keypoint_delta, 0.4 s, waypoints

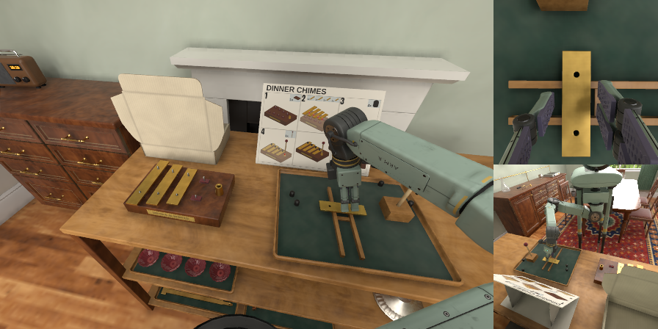R 295 470 393, 31 95 -5, -15 0 -99, 46. Base. Camera 533, 0 65 76, 100 0 0

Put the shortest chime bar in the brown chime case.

R497529499501498500501499500 B500500500
